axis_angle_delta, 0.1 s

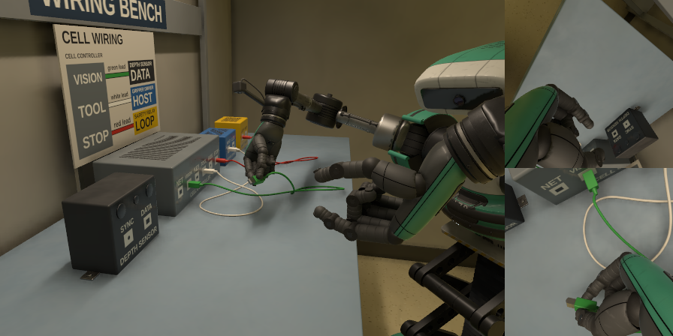R 647 -113 102, 27 82 -51, 28 -57 -77, 1, tips 16 35 124, 16 58 125, 7 45 63, -10 43 56, -22 42 51. L 703 279 216, 65 -76 -5, 5 -2 100, 15, tips 15 -25 124, 15 -69 126, 7 -43 74, -10 -40 66, -22 -39 60. Base. Camera 905 621 370, -30 -90 -30, -95 32 0

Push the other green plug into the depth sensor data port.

right position: 4.7 2.3 -0.3; rotation: 0.52 0.17 -0.83 18.9; gripper: 0.0; thumb: 0.2 1.3 -0.5; index: 0.2 -1.3 -0.5; middle: 0.0 0.0 0.0; ring: 0.0 -0.1 0.0; little: 0.0 0.0 0.0
left position: 0.0 0.0 0.0; rotation: -0.18 -0.67 0.72 0.1; gripper: 1.6; thumb: 0.0 0.0 0.0; index: 0.0 -0.1 0.0; middle: 0.0 0.0 0.0; ring: 0.0 0.0 -0.1; little: 0.0 0.0 0.0
base: 0.0 0.0 0.0
